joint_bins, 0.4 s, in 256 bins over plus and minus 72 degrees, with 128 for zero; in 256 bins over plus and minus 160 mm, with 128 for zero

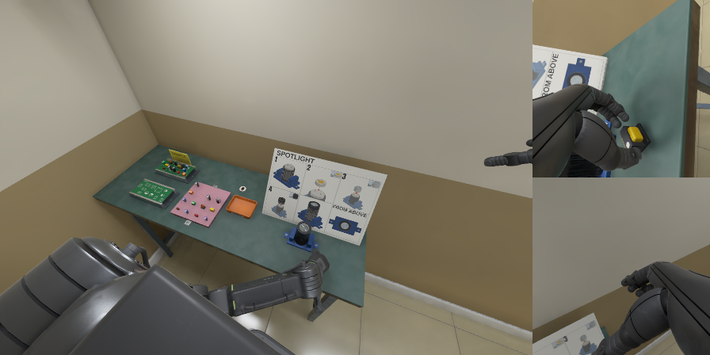R joints 142 62 -113 134 -110 68 -45, 480 -163 582, 46 58 -68, 77 -64 -1, 81, tips 13 -10 103, 18 89 104, 3 90 105, -11 90 102, -24 88 86. L joints 3 8 -47 91 -23 -58 17, 421 17 31, 18 30 -93, -85 52 0, 34, tips 13 -16 104, 20 -63 105, 5 -63 105, -8 -34 56, -18 -33 51. Torso joints 906. Base. Camera 123 38 757, 60 34 -72, 49 -87 0

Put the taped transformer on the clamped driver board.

128 128 128 128 128 128 128 255 128 128 128 128 128 128 128 128 128 128 128 128 128 128 128 128 128 128 128 128 128 128 69 128 125 128 128 133 128 128 133 128 128 128 128 128 128 128 128 128 128 128
